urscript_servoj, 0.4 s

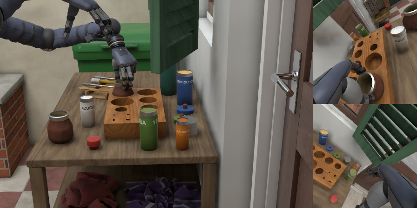R joints 110 40 -77 114 79 -97 72, 495 -119 1082, 0 0 -100, 100 0 0, 96, tips 15 -12 123, 21 106 124, 4 106 125, -13 107 122, -28 104 102. L joints 50 49 -43 92 84 -72 -32, 565 238 825, 1 0 -100, -49 87 0, 50, tips 15 -14 124, 24 -78 125, 6 -79 125, -10 -43 56, -22 -42 51. Torso joints 585. Base. Camera 660 -1322 1321, 2 94 -35, 100 -3 -1
servoj([1.9282, 0.6937, -1.3515, 1.9822, 1.3809, -1.6872, 1.2541]) # right
rq_move(0) # right
set_thumb([0.015, -0.012, 0.123]) # right
set_index([0.021, 0.106, 0.124]) # right
set_middle([0.004, 0.106, 0.125]) # right
set_ring([-0.013, 0.107, 0.122]) # right
set_little([-0.028, 0.104, 0.102]) # right
servoj([0.8707, 0.8608, -0.7426, 1.6066, 1.4669, -1.2623, -0.5621]) # left
rq_move(122) # left
set_thumb([0.015, -0.014, 0.124]) # left
set_index([0.024, -0.078, 0.125]) # left
set_middle([0.006, -0.079, 0.125]) # left
set_ring([-0.010, -0.043, 0.056]) # left
set_little([-0.022, -0.042, 0.051]) # left
set_torso([0.585])
set_base([0.000, 0.000, 0.0000])

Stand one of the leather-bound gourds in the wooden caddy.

servoj([0.8724, 0.8609, -0.7423, 1.6071, 1.4667, -1.2637, -0.5611]) # left
rq_move(81) # left
set_thumb([0.015, -0.004, 0.125]) # left
set_index([0.024, -0.088, 0.126]) # left
set_middle([0.006, -0.088, 0.125]) # left
set_ring([-0.010, -0.042, 0.058]) # left
set_little([-0.022, -0.041, 0.051]) # left
set_base([0.000, 0.000, -0.0001])
